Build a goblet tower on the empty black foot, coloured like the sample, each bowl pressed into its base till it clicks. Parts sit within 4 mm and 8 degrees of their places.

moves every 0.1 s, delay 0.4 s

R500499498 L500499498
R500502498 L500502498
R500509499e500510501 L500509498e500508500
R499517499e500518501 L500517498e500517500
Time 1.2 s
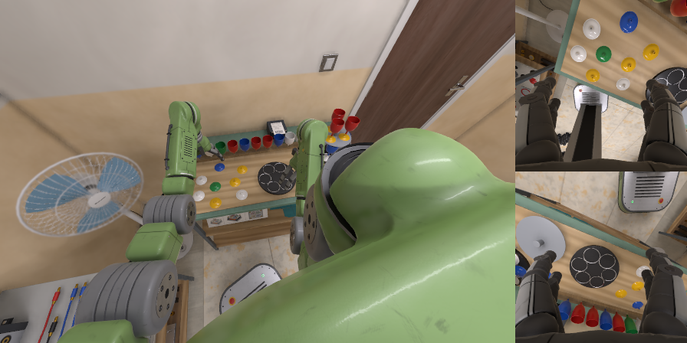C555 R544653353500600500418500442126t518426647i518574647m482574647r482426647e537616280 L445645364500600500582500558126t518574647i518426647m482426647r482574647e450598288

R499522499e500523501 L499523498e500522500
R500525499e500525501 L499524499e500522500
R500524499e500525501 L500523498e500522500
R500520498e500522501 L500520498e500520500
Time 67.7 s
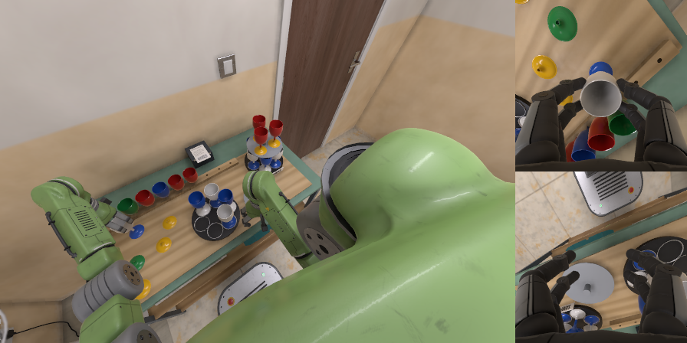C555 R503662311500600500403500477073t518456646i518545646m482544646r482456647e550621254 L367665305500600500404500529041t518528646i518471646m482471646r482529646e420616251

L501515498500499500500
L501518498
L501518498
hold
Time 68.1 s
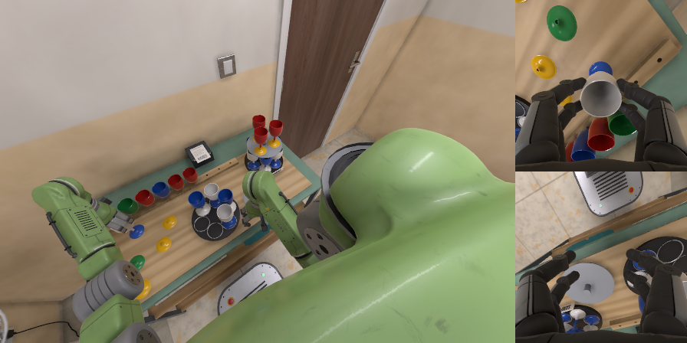C555 R503662311500600500403500477073t518456646i518545646m482544646r482456647e550621254 L367665306500600500404500529041t518528646i518472646m482471646r482529646e419616251

hold
L501508498
L502499498
L505490500
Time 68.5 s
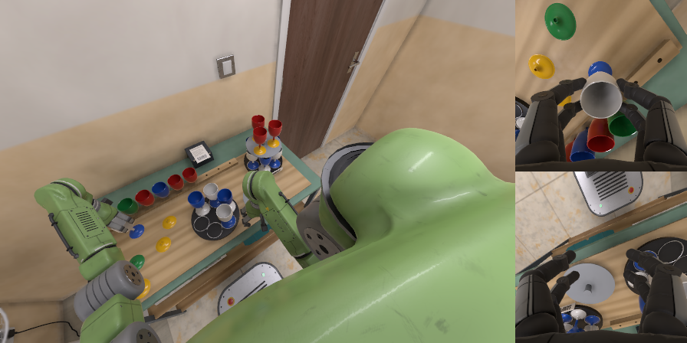C555 R503662311500600500403500477073t518456646i518545646m482544646r482456647e549621255 L365666307498600501404498529040t519528646i518472645m482471645r482529645e418617252

L512481500500499500500
L528475501500497500500
L543476501500496500500
L552484503500495500500
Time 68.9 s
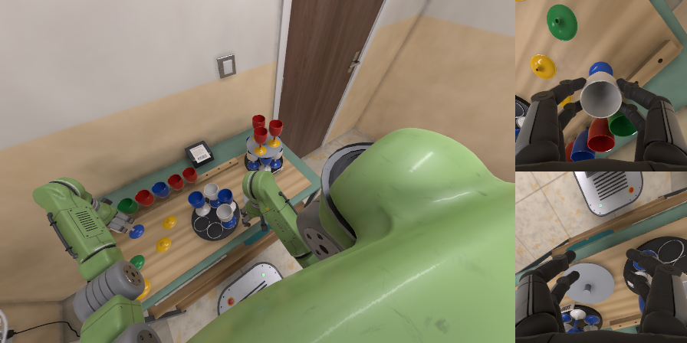C555 R504662311500600500403500477073t518456646i518545646m482544646r482456647e551621253 L368664305500600500404500529040t519528646i518472646m482471645r482529645e421616250

L554494504500495499500e528502492
L554499504499494499500
L554500504499494499500
L555501504500494499500
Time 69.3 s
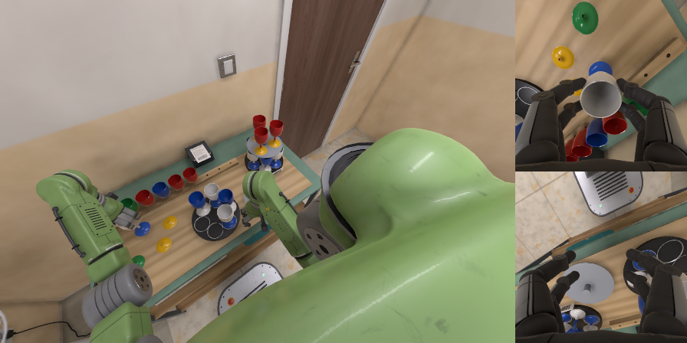C555 R504661311500600500403500477073t518456646i518545646m482544646r482456647e551621254 L381656306499600501403499524040t519528646i518472646m482471645r482529645e426616249

L555500504500495499500
L556500504500495499500
L554500506500494499500
L551501507500494499500
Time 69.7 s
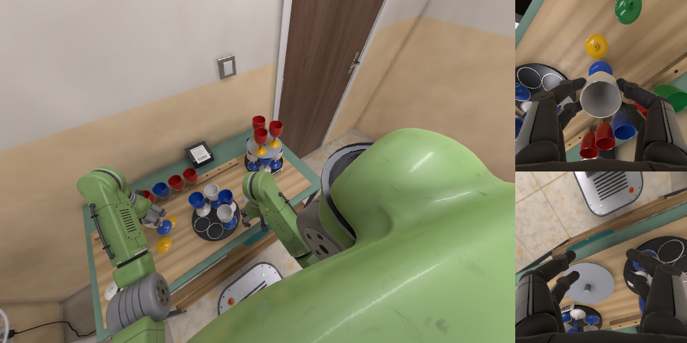C555 R503663311500600500403500477073t518456646i518545646m482544646r482456647e550622254 L404656308499600500401499515040t519528646i518472646m482471645r482529645e438619245

L545501508500495499500
L531501506
L517503503500499499500
L506504500
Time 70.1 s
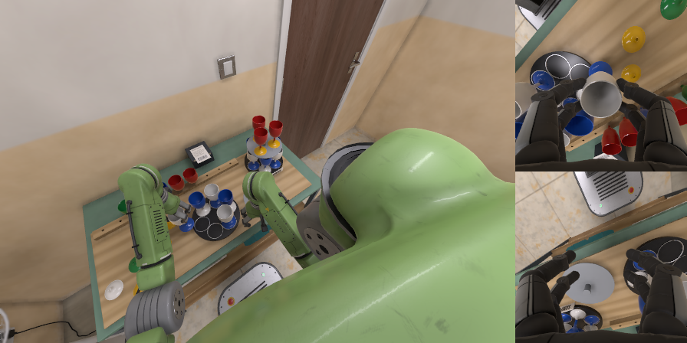C555 R503663311500600500403500477073t518456646i518545646m482544646r482456647e550622254 L430657312499600500400499506040t519528646i518472646m482471645r482529645e448622242

L501504499
hold
hold
hold
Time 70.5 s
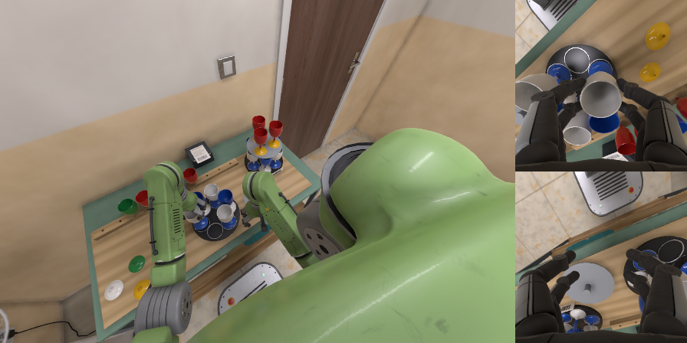C555 R503663311500600500403500477073t518456646i518545646m482544646r482456647e550622254 L439658313499600500400499503040t519528646i518472646m482471645r482529645e450623242

hold
hold
L499500499
hold
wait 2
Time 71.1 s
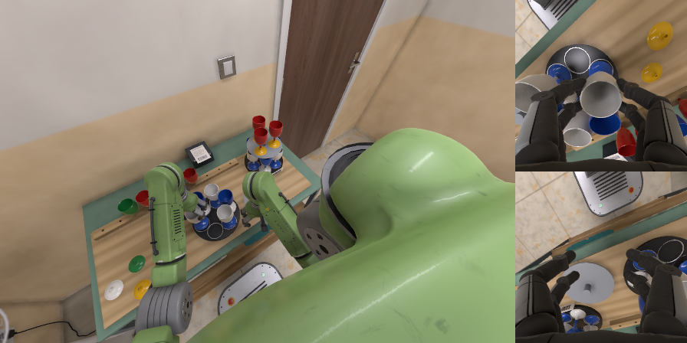C555 R503663311500600500403500477073t518456646i518545646m482544646r482456647e550622254 L439659314500600500400500503040t519528646i518472646m482471645r482529645e450623242

L500505498
L500510498501500501500
L500509498
L500507499
L500506499
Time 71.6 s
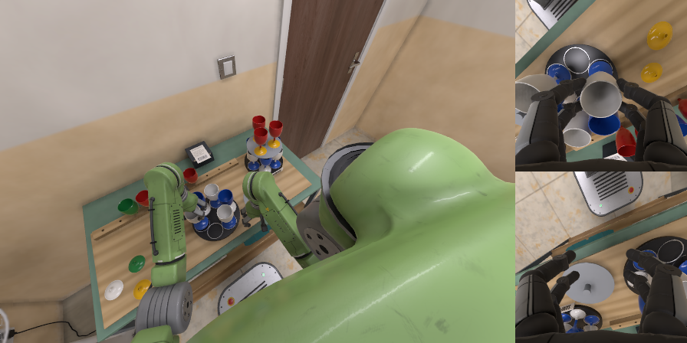C555 R503663311500600500403500477073t518456646i518545646m482544646r482456647e550622254 L439659314500600500400500503040t519528646i518472646m482471645r482529645e450624242

L501505499
L500504499
hold
hold
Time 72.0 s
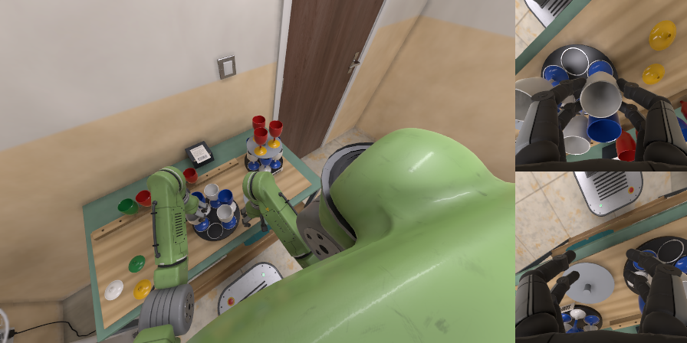C555 R503663311500600500403500477073t518456646i518545646m482544646r482456647e550622254 L439663313499600501400499503040t519528646i518472646m482471645r482529645e451627241

hold
L500502499t500493499i500510498m500510498r500490498
L500501499t500501500i500501500m500501500r500499500
Li500499500m500499500r500501500
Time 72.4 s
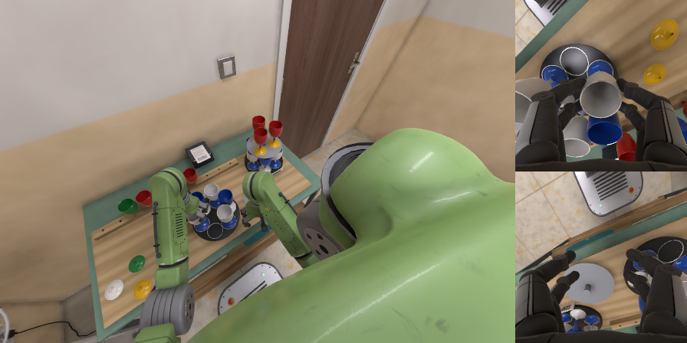C555 R503663311500600500403500477073t518456646i518545646m482544646r482456647e550622254 L439664314499600501400499503040t519528646i518472646m482471645r482529645e450628242

L500501498t500501500i500499500m500499500r500501500
Lt500501500i500498500m500498500r500501500
L500499499t500502500i500498500m500498500r500502500
L500492499t500510500i500491500m500491500r500509500
L500483499499500499500t499516500i500486501m500485501r500515501
R500499499 L498473500t499512500m500488501r500512501
L494469503500502500500t500505500i500494500m500495500r500506500
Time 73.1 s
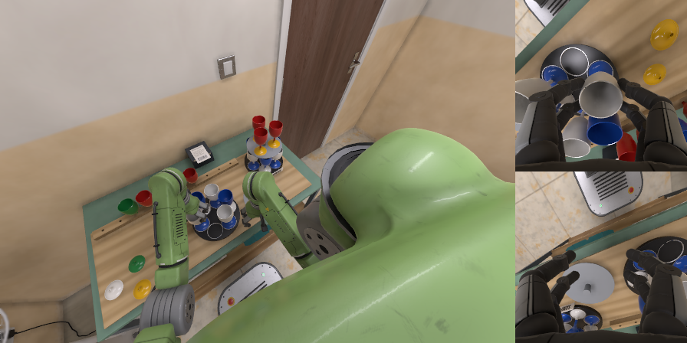C555 R503663311500600500403500477073t518456646i518545646m482544646r482456647e550622254 L439664313499600501400499503047t519531646i518468646m482467646r482532646e451627241

L485478510500507500500i500499500
L475493516500512500500t500499500m500501500r500499500
L467502522500515500500
L463506525500517500500
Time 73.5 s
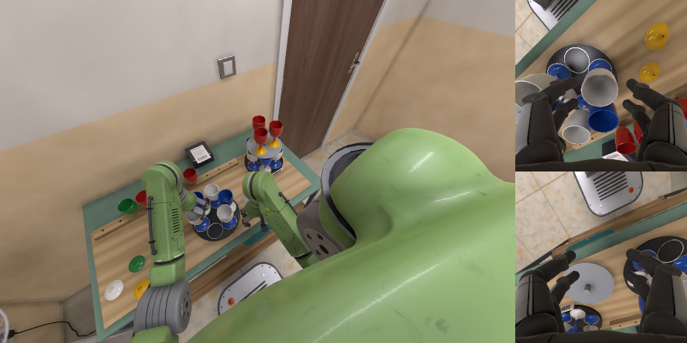C555 R503662311500600500403500477073t518456646i518545646m482544646r482456647e550622254 L438653314500600500400500504073t518545646i518455647m482455647r482545647e450619243

L461506527501518501500
L462506526501518501500
L463506525501518501500
L462506525501518501500
